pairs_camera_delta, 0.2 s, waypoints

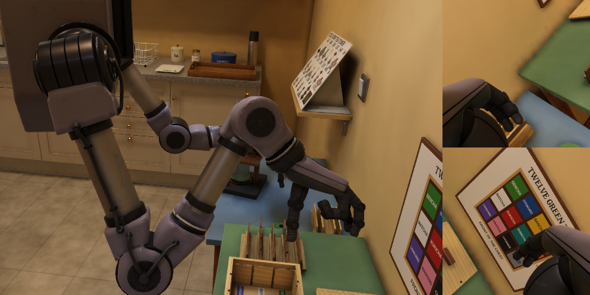R 170 140 639, 7 99 13, 99 -9 12, 90, tips 15 -5 124, 25 99 125, 5 99 125, -11 40 66, -27 38 59. L 235 131 1265, -7 91 40, -91 -22 35, 46, tips 15 -16 125, 23 -77 125, 5 -77 125, -11 -40 66, -27 -38 59. Base. Camera 792, 5 -91 -40

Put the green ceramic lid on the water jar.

R: position x=+0 y=+0 z=+0 thumb thumb_x=+0 thumb_y=+1 thumb_z=+0 index index_x=+0 index_y=+0 index_z=+0 middle middle_x=+0 middle_y=+0 middle_z=+0 ring ring_x=+0 ring_y=+0 ring_z=+0 little little_x=+0 little_y=+0 little_z=+0 | L: position x=-10 y=+49 z=+13 rotation rx=-0.1 ry=-1.0 rz=-1.1 grip=+1 thumb thumb_x=+0 thumb_y=-1 thumb_z=+0 index index_x=+0 index_y=+1 index_z=+0 middle middle_x=+0 middle_y=+0 middle_z=+0 ring ring_x=+0 ring_y=-1 ring_z=+0 little little_x=+0 little_y=+0 little_z=-1 | base forward=+0 left=+0 turn_left=+0.0
